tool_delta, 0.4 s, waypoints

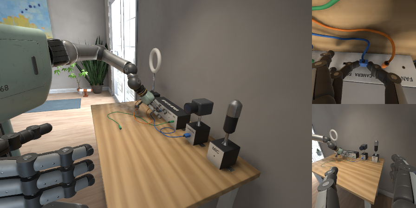R -144 152 195, 64 7 77, 77 -4 -63, 126, tips 0 -75 145, 23 74 147, 0 74 147, -23 74 147. L 34 377 895, 63 75 20, -33 3 94, 14, tips 0 15 143, 23 -78 145, 0 -16 146, -23 -78 145. Base. Camera 426, 2 35 93, 100 -6 0

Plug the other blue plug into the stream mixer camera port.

R500500499500500500500 L501499498500500500504t500503500i500500500m500499500r500500500 B500500500
